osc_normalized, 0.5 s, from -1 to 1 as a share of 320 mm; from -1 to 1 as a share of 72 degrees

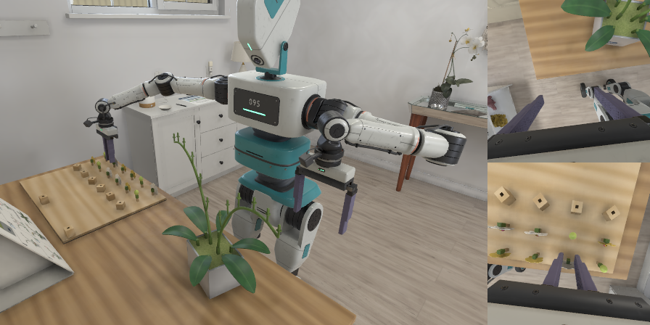R 367 -717 61, 4 0 -100, -2 -100 0, 28. L 280 359 218, 0 0 -100, 0 -100 0, 128. Base. Camera 936 683 713, -66 -61 -43, -69 73 2

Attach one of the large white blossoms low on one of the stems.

[-0.011, 0.001, -0.049, 0.000, 0.000, 0.000, 1.00, 0.000, 0.000, 0.000, 0.000, 0.000, 0.000, -1.00, 0.000, 0.000, 0.000]
